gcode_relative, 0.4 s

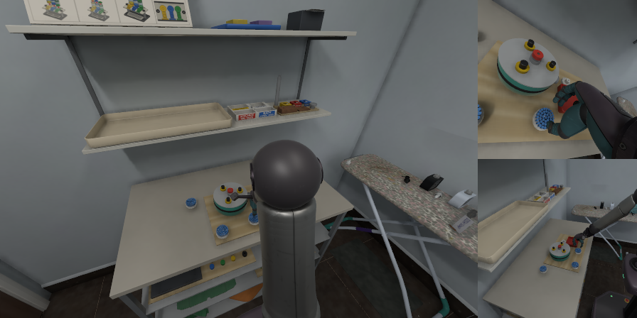R 494 -125 99, 0 1 -100, 94 -35 -1, 41, tips 15 19 124, 24 75 126, 6 75 126, -10 40 66, -21 39 60. Base. Camera 25 123 741, 77 -29 -57, -35 -94 0

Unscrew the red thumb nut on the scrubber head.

G91 G1 X7.9 Y4.2 Z9.6 A-0.2 B0.3 C-9.0 S9.8
M100 (thumb) 0.7 9.9 -2.9
M100 (index) -0.5 -6.8 -1.5
M100 (middle) 0.0 -6.1 -2.0
M100 (ring) 0.3 0.2 -1.7
M100 (little) 0.4 0.4 -2.1
